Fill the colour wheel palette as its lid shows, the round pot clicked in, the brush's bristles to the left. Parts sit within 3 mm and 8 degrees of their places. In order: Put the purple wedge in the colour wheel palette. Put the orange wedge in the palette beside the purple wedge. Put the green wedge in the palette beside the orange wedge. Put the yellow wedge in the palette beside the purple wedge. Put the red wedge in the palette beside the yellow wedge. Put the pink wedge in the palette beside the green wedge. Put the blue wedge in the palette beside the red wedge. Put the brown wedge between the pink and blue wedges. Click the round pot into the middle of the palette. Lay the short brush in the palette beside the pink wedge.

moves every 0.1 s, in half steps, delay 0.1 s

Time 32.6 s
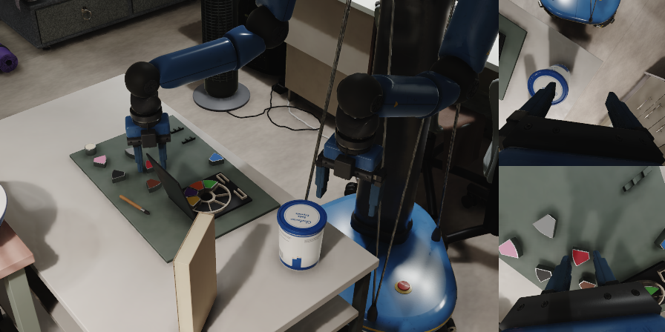C537 R444747570500600500599500516042e510679613 L546712498500600500587500450094e601677551

hold
hold
hold
R500496500
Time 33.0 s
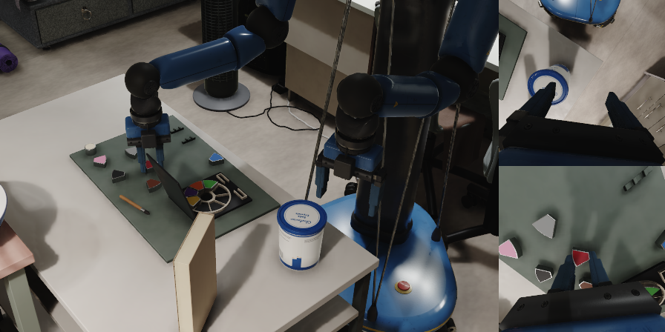C537 R444747569500600500599500516029e510679613 L546712498500600500587500450094e601677551

R500478500
R505458497500498500500
R526448475500480500500
R548448450500458500500
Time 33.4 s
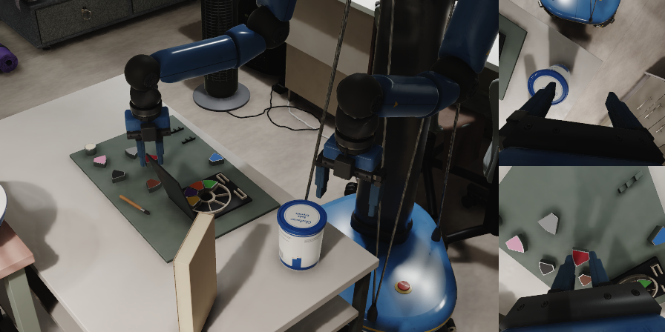C537 R445741568500600500598500519029e511679614 L545712498500600500587500450094e601677551

R566468431500434500500
R576488420500418498500
R578498418498410498500
R576502418498408500500
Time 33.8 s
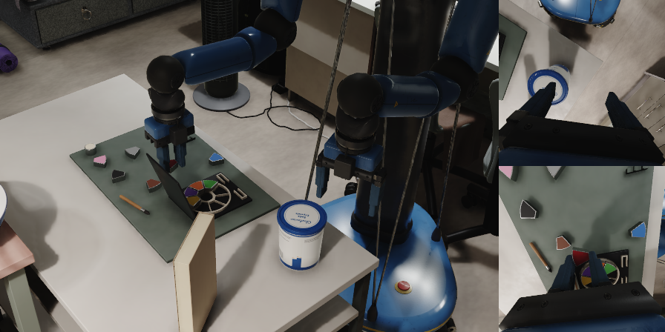C537 R462735550500600500569500573029e515680610 L546712498500600500587500450094e601677551

R576506420498414500500
R571512427498422498500
R548524448500446498500
R524534473500472500500
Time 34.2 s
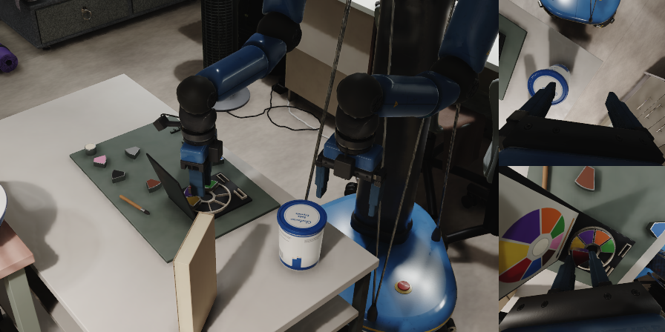C537 R476737536500600500522500598029e517679606 L546712498500600500587500450094e601677551

R509524491498488500500
hold
hold
hold
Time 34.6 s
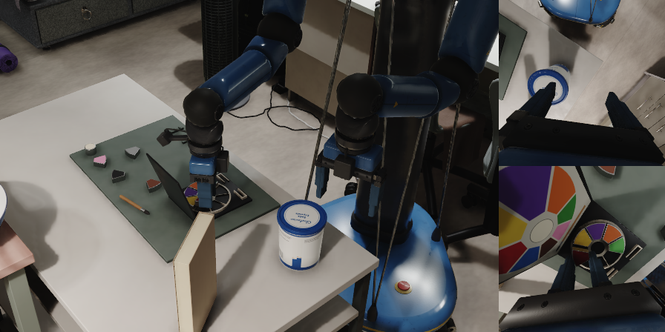C537 R478741534500600500514500599029e517678604 L545712498500600500587500450094e601677551

R498502498500502500500
R496506497
R498510500500502500500
R500512500
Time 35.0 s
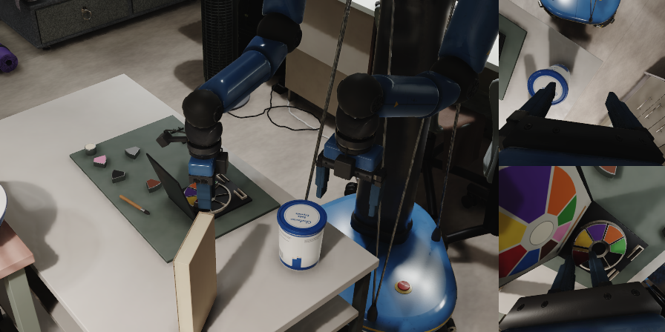C537 R478742534500600500515500599029e517678604 L546712498500600500587500450094e601677551

R500512500
R500510500
R500508500
R500508500
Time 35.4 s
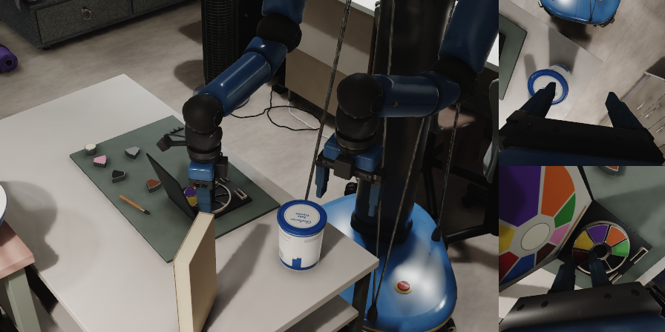C537 R478745534500600500515500599029e516678603 L546712498500600500587500450094e601677551

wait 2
R500500500500500500510
R500500500500500500504
R500498500
R500480502
